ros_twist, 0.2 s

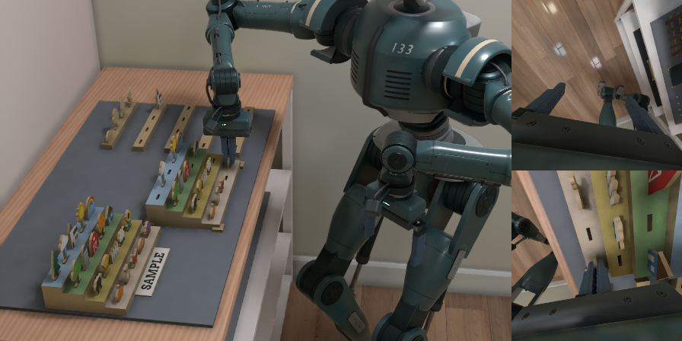R 324 -290 50, -1 0 -100, 67 -75 -1, 4. L 369 282 130, 0 0 -100, 0 -100 0, 110. Base. Camera 1393 1149 1129, -53 -66 -53, -77 64 -2

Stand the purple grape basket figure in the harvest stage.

right_twist: {linear: {x: 0.003, y: -0.001, z: -0.005}, angular: {x: 0.00, y: 0.00, z: 0.00}}
right_gripper: {position: 0.000}
left_twist: {linear: {x: 0.000, y: 0.000, z: 0.000}, angular: {x: 0.00, y: 0.00, z: 0.00}}
left_gripper: {position: 0.110}
cmd_vel: {linear: {x: 0.000, y: 0.000}, angular: {z: 0.00}}
